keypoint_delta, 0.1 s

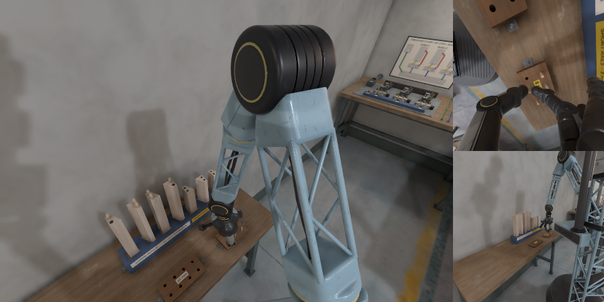R 4 819 444, 6 99 10, -29 -8 95, 4, tips 0 -12 176, 30 114 165, 0 15 178, -30 113 167. Base. Camera 908, 0 64 77, 100 0 0

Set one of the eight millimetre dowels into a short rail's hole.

R483448517496501501499502493t500502499i500497502m500496499r500499501 B500500500
